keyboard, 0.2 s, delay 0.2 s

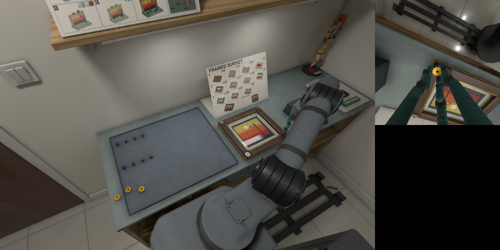R 539 764 578, 0 100 0, 4 0 -100, 25. Base. Head -26 50. Camera 824, 0 77 64, 100 0 0

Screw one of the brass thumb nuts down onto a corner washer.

> e6 x9
